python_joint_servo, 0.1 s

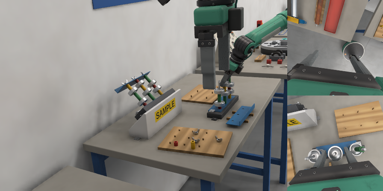R joints 92 66 -111 118 -126 61 71, 575 -348 140, 46 -5 -88, -12 -99 0, 59. L joints 23 110 -5 103 113 -104 10, 393 579 453, 0 0 -100, 0 -100 0, 110. Torso joints 724. Base. Camera 264 1134 611, 43 -84 -32, -90 -43 -10
right.servo_j([1.610, 1.156, -1.930, 2.067, -2.194, 1.072, 1.239])
right.gripper.move(0.059)
left.servo_j([0.408, 1.926, -0.095, 1.796, 1.974, -1.807, 0.183])
left.gripper.move(0.110)
torso.move(0.724)
base.move(0.000, 0.000, 0.000)

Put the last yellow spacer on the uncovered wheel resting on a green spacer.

right.servo_j([1.610, 1.160, -1.929, 2.076, -2.197, 1.076, 1.242])
left.servo_j([0.412, 1.926, -0.098, 1.797, 1.974, -1.807, 0.183])
